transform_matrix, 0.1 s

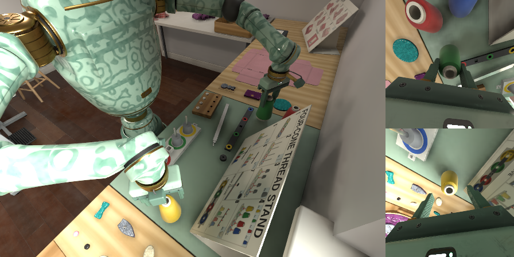R 489 -289 140, 0 1 -100, 70 71 0, 80. L 593 257 117, 1 0 -100, -50 -86 -1, 46. Base. Camera 668 -369 604, -41 52 -75, 83 56 -6
right matrix: -0.710 0.704 -0.001 0.489 0.704 0.710 0.006 -0.289 0.005 0.004 -1.000 0.140; gripper: 0.080
left matrix: 0.865 -0.502 0.006 0.593 -0.502 -0.865 0.003 0.257 0.004 -0.005 -1.000 0.117; gripper: 0.046
base: 0.000 0.000 0.000

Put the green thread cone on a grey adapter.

right matrix: -0.708 0.706 0.002 0.489 0.706 0.708 0.006 -0.289 0.003 0.006 -1.000 0.139
left matrix: 0.865 -0.502 0.000 0.563 -0.502 -0.865 -0.001 0.221 0.000 0.001 -1.000 0.137; gripper: 0.036
